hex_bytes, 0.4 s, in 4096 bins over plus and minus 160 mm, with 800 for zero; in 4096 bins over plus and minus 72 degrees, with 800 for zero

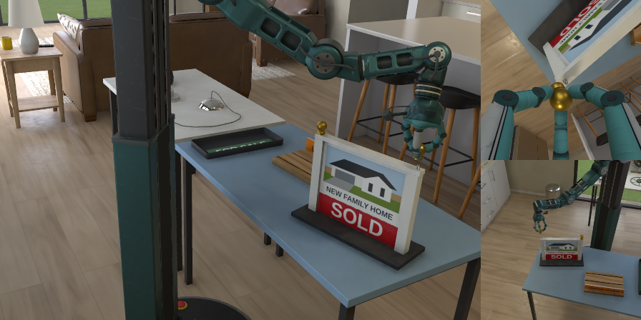R 484 533 1276, 14 95 26, 45 -30 84, 25, tips 0 -20 151, 18 10 151, -19 11 151. Base. Camera 890, 1 41 91, 100 -3 0

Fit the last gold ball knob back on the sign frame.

7FA90192081A83D74AEE4800800800800800800800800800800800800
